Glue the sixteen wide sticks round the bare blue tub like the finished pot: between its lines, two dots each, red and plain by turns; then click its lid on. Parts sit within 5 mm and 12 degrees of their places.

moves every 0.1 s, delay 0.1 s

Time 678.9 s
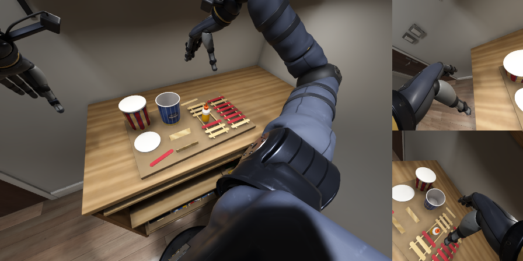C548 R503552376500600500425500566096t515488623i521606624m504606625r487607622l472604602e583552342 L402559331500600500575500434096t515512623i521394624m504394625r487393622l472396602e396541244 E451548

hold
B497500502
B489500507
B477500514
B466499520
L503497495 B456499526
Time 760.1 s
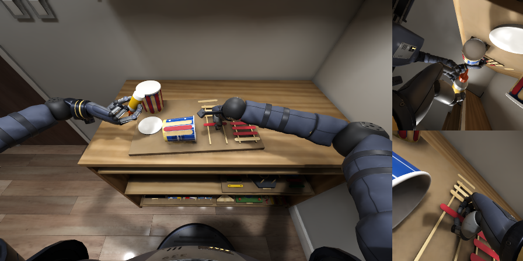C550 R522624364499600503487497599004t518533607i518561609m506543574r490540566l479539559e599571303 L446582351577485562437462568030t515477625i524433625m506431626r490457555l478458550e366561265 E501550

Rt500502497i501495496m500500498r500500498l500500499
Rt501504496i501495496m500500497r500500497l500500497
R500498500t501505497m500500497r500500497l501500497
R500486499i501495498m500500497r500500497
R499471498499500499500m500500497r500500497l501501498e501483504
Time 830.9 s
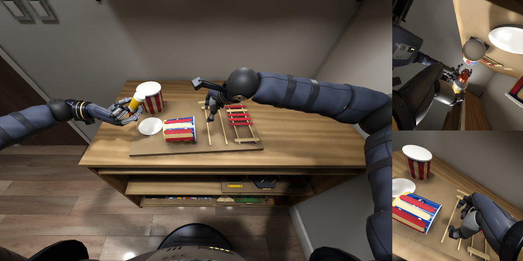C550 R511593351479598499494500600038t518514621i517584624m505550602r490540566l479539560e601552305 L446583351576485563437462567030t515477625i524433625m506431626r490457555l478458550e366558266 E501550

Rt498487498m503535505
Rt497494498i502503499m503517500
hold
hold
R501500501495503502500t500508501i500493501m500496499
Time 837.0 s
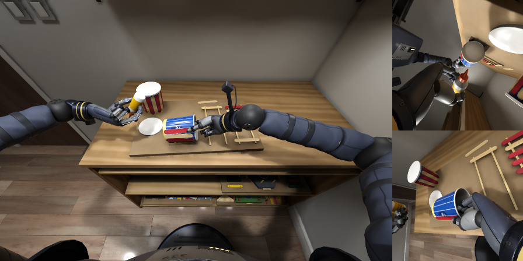C550 R494602338409539486512556582000t516540624i523555626m507553625r490541557l478541552e610576293 L446583351576485563437462568030t515477625i524433625m506431626r490457555l478458550e366558266 E501550

Ri499491496r500502499l500500499
hold
hold
hold
R500504501502498503500e503501497
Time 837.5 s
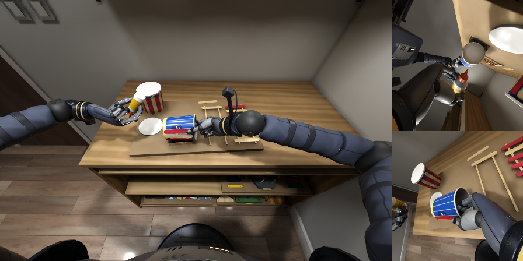C550 R495603337409540488512551585000t516540624i524554625m507554625r490543556l478542551e610577292 L446583351576485563437462567030t515477625i524433625m506431626r490457555l478458550e366558266 E501550

R501508501504496506500e505504493
R501511501505495506500
R501510501504496505500t501513495i498494497m499494497
R501506501502498503500t500504499i499498499m499498499
Rt500499500i500501500m500501500
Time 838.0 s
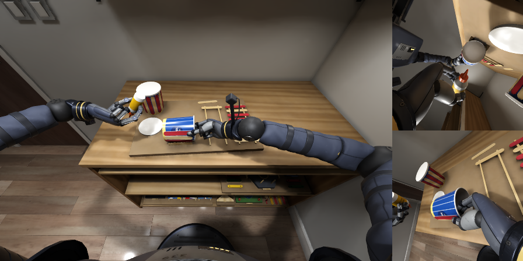C550 R494606338407533485502547588000t516540624i524555625m507554625r490543556l478542551e612579290 L446583351576485563437462567030t515477625i524433625m506431626r490457555l478458550e366558266 E501550

Rt500498500i500502500m500502500
Rt500497500i500503500m501503500
Rt500496500i500504500m500504500
Rt500492500i500507500m500509500r500498504l501499504
Rt499493500i500506500m499507500l500499503
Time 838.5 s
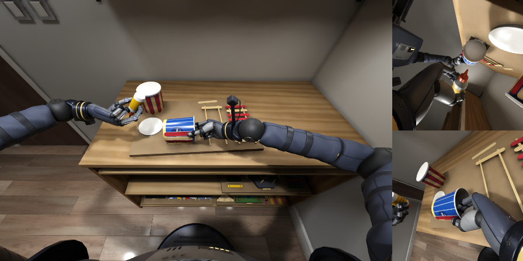C550 R495607338407533485501546589007t516536625i524558625m508557625r490543556l478542551e612580289 L446583351576485563437462567030t515477625i524433625m506431626r490457555l478458550e366558266 E501550

Rm499505500r500498507l501498506
Rr500500504l500499503
R502499500r500500504l500500503 L502499499501500500500
R511499500l500500502 L511498494503500500500
R521497501r500500502 L523497487506500500500
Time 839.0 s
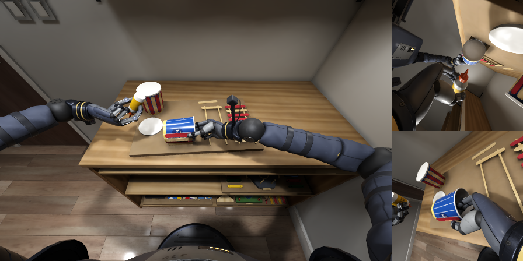C550 R495607338407533485501546589021t515529625i524564625m507565625r490541563l478540557e612579289 L446583351576485563437461567030t515477625i524433625m506431626r490457555l478458550e366558266 E501550

R526493504501500494500r500500502l501500501 L535495481509501500500
R526489507501500488500l501500501 L542494477511501500500
R520486509501500483500r500499501 L544495476511500501500
R513484509501500480500e496472514 L544497477511500501500
R510483509501500479500e493470517 L545502481510501500500
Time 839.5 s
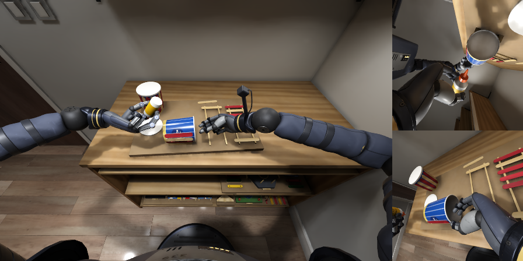C550 R507603341413547485509544589021t515529625i524564625m506565625r490541566l479539559e618570287 L465581341577475559437450560030t515477625i524433625m506431626r490457555l478458550e366560265 E501550

R509485509501500481500 L544510486507501500500
R508489508500500485500 L535514493504500500500
R506492506500500489500 L523513498
R503495503501500494500 L511508499
R500498500
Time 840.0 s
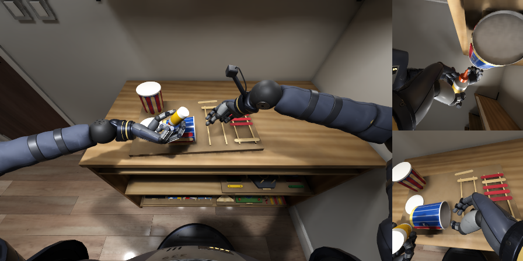C550 R513597345431571486522538590021t515529625i524564625m506565625r490540566l479539559e613558294 L485585334577469556438444554030t515477625i524433625m506431626r490457555l478458550e371566273 E501550

hold
L500500500
hold
Rt500496501i499506502m499496498
Rt500484502i498520503m499485486
Rt500470501i496530501m499478466
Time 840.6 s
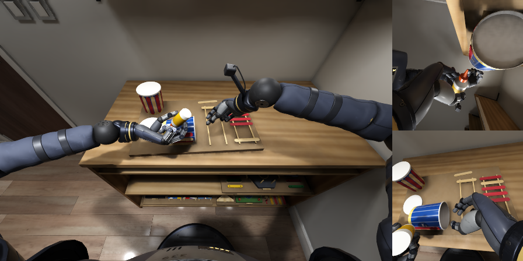C550 R513596345433573487522537590022t515528625i524566626m506564625r490540566l479539559e613557295 L486586334577469556438444554030t515477625i524433625m506431626r490457555l478458550e371567274 E501550

Rt501467498i494531497m500484461
R500500500t500476496i494521495m501497470
Ri495510497m501500485
hold
Rm500500496
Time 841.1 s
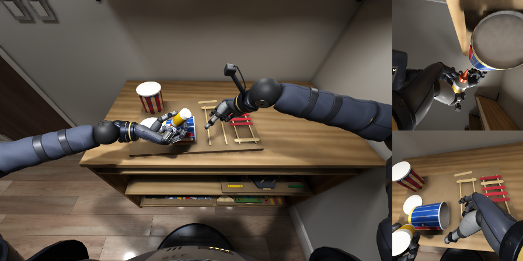C550 R513596345433573487522537590070t515490624i516605624m506544578r490540566l479539559e613557295 L486586334577469556438444554030t515477625i524433625m506431626r490457555l478458550e371567274 E501550

R500499500t500508501i500497501 L500501500
R503492502501498497500t500515501i500489501 L501508501502500501500
R508487505502496494500t500515497i500488501 L502514502503500501500
R517497509505493489500t500513491i500489497 L501514503503500500500
R525510513507490483500t501513484i500489489 L499510504
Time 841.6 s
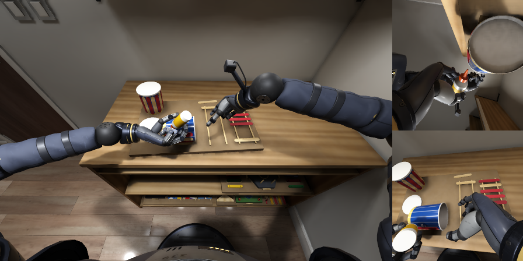C550 R514594346436576486521535591051t515503624i515593626m506544574r490540566l479539559e613555295 L486589335577468555438442553030t515477625i524433625m506431626r490457555l478458550e372569275 E501550

R528517515508489481500t501510486i501488482 L499505503
R528518516509489481500t501512491i501490486 L500501500
R528518515509489480500t501510497i501491494 L501496497e499494501
R528518515508489480500t501512499i501490499 L504492496
R527518514508489481500t501508500i502488500 L516492497
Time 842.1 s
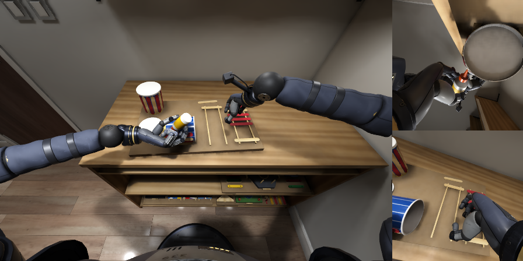C550 R530602354468594489511515598023t517522606i516575608m506544574r490540566l479539559e614553294 L486591335577467555438441552030t515477625i524433625m506431626r490457555l478458550e372570275 E501550

R526518514508489482500i501495500e500497500 L528495498
R522515511507491485500i500496500 L534496501
R516510508505494489500t500497500i500498500 L532499503
R508505504503497494500t500499500 L519504504
Rt500498499i500498499 L504506504
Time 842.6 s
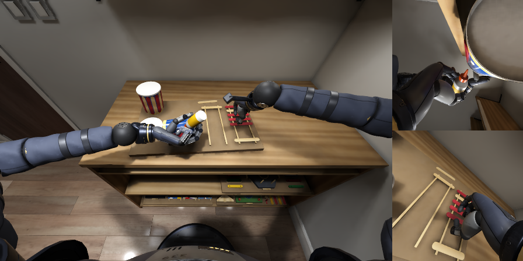C550 R543610361497600498496502600009t518530607i518565608m506544574r490540566l479539559e614552294 L498588335577467554438441552030t515477625i524433625m506431626r490457555l478458550e379572285 E501550

Rt500503498i501495498m500500499r500500499l500500499 L498504502
Rt500501500i500499500m500500501r500501500l500500501
Rt500504499i500497499m500500499r500500499l500500499 L501497498
Rt500501501i499502501m500500501r500500501l500500501 L502493497499500500500
L501489503495500500500
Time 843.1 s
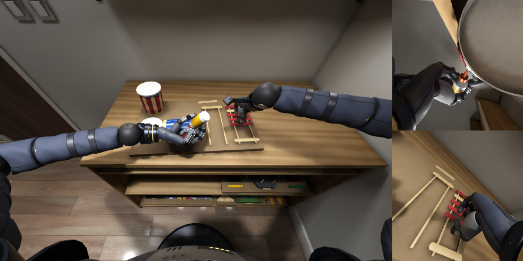C550 R545611362501600500494500600008t517530606i518562607m506543574r490540566l479539559e614553294 L501590336577467555438441552030t515477625i524433625m506431626r490457555l478458550e380573286 E501550

L499488511491500500500
L498491516489500500500
L499496516489500499500
L499502511493500499500
L498506505
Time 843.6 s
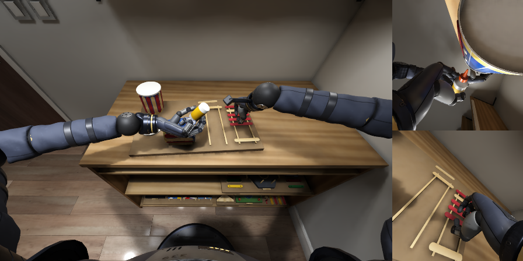C550 R545611362501600500494500600007t517531606i518563608m506543574r490540567l478539560e614553294 L501586342577476559438451561030t515477625i524433625m506431626r490457555l478458550e381567290 E501550

L498505501
hold
L501496499
L500492498
L487493497
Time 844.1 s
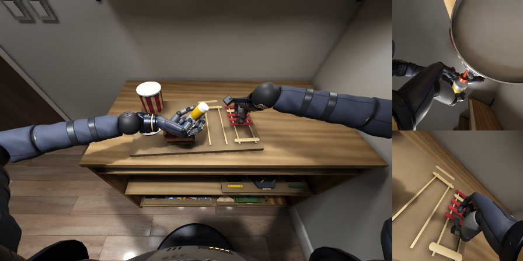C550 R545611362501600500494500600007t517531606i518563608m506543574r490540567l478539560e614553294 L500587343577477560438452562030t515477625i524433625m506431626r490457555l478458550e381567290 E501550

L473498497
L466502498
L467505499
L479507501
L493509502
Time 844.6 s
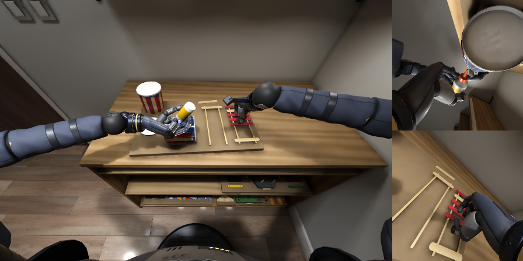C550 R545611362501600500494500600007t517531606i518563608m506543574r490540567l478539560e614553294 L489586342577477560438452562030t515477625i524433625m506431626r490457555l478458550e374565281 E501550

hold
hold
L501496499e499494501
L501492498
L501494498
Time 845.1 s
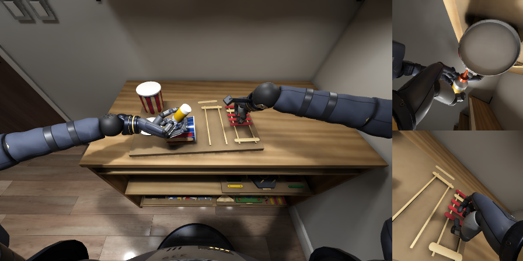C550 R545611362501600500494500600007t517531606i518563608m506543574r490540567l478539560e614553294 L485588342577477560438452562030t515477625i524433625m506431626r490457555l478458550e374565280 E501550

hold
hold
hold
L499496508495500500500
L499494515490500500500
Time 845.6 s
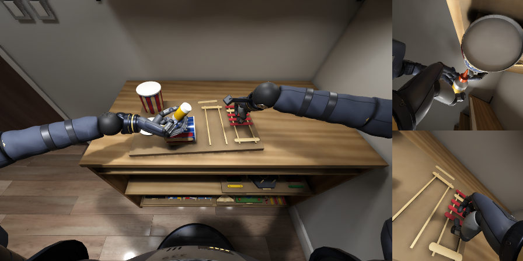C550 R545611362501600500494500600007t517531606i518563608m506543574r490540567l478539560e614553294 L486587342577477560438453562030t515477625i524433625m506431626r490457555l478458550e374564280 E501550

L500496517489500500500
L500501515490500499500
L498506509493500499500
L498508503
L499505499
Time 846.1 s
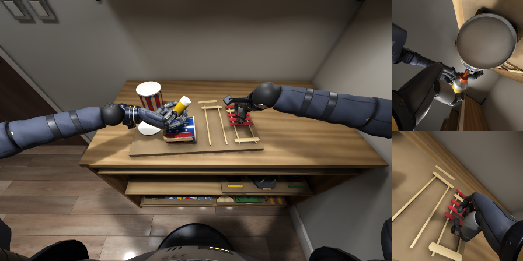C550 R545611362501600500494500600007t517531606i518563608m506543574r490540567l478539560e614553294 L485587349577487563437464569030t515477625i524433625m506431626r490457555l478458550e376561284 E501550

L500501499
L501496500
L504492501
L515491501
L528493502
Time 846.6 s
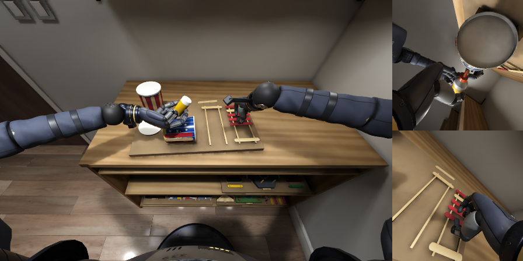C550 R545611362501600500494500600007t517531606i518563608m506543574r490540567l478539560e614553294 L486586350577487563437464569030t515477625i524433625m506431626r490457555l478458550e377561285 E501550

L534496503
L532499502
L519504500
L505507499
L498505499
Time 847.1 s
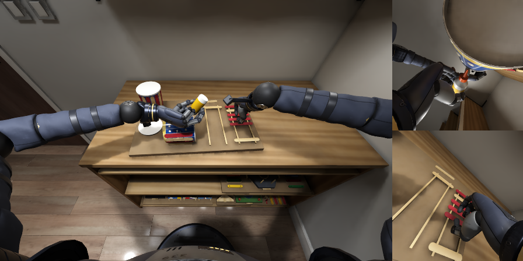C550 R544611362501600500494500600007t517531606i518563608m506543574r490540567l478539560e614553294 L500586350577487563437464569030t515477625i524433625m506431626r490457555l478458550e384563294 E501550

hold
L500500500
hold
hold
hold
hold
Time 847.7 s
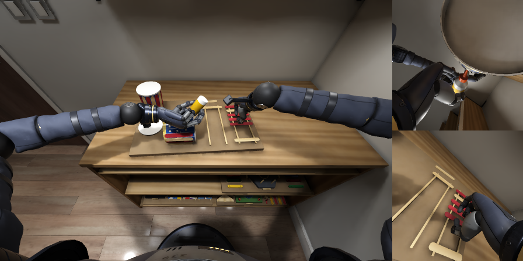C550 R545611362501600500494500600007t517531606i518563608m506543574r490540567l478539560e614553294 L500587350577487563437464569030t515477625i524433625m506431626r490457555l478458550e384564294 E501550

L501496500
L502492502499500500500
L501493509495500500500
L499497516491500500500
L499502517489500499500
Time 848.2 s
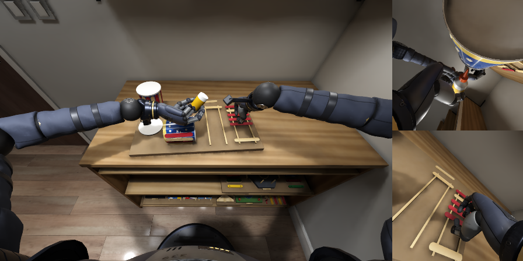C550 R545611362501600500494500600007t517531606i518563608m506543574r490540567l478539560e614553294 L500585352577489563437466570030t515477625i524433625m506431626r490457555l478458550e385562295 E501550

L499506515489500499500e509496509
L499508507e505498505
L498508500498500500500
L499505497
hold
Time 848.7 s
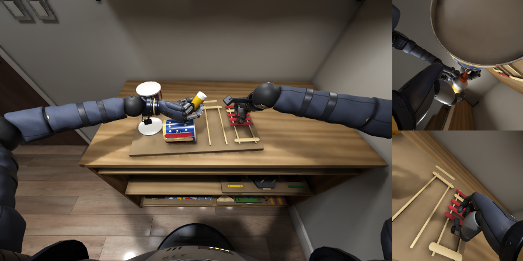C550 R545611362501600500494500600007t517531606i518563608m506543574r490540567l478539560e614553294 L499588358577497564437477574030t515477625i524433625m506431626r490457555l478458550e388561298 E501550

L501496501
L499493503
L487494502
L472498499
L465502497
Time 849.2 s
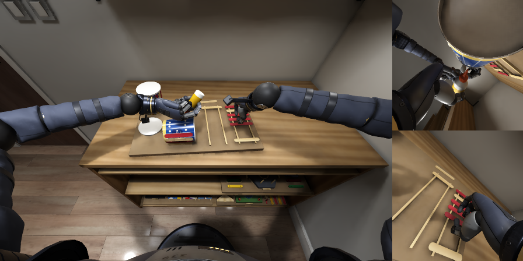C550 R544611362501600500494500600007t517531606i518563608m506543574r490540567l478539560e614553294 L497587358577497564437477574030t515477625i524433625m506431626r490457555l478458550e386560297 E501550

L468505496
L481507496
L493507496
L499505497
L500501500
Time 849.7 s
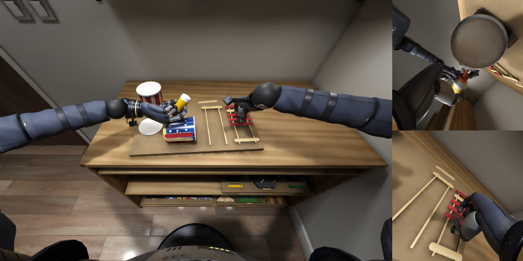C550 R545611362501600500494500600007t517531606i518563608m506543574r490540567l478539560e614553294 L484590356577497564437477574030t515477625i524433625m506431626r490457555l478458550e380560289 E501550

L501496502
L500491503
L494484502
L486478499
L473479496502500500500e486486483
